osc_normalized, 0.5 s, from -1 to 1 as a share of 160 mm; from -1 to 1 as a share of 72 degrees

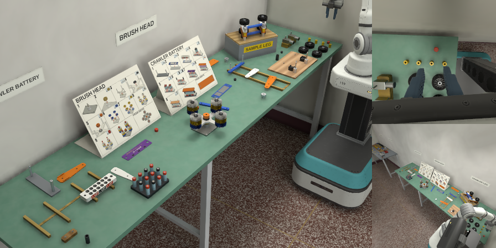R -261 -329 189, -19 -3 -98, -12 99 0, 33. Base. Camera 2318 599 1239, -64 -51 -58, -62 78 0

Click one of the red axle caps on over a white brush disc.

[-0.179, 0.020, -0.554, 0.002, -0.001, -0.005, 0.41, 0.000, 0.000, 0.000]
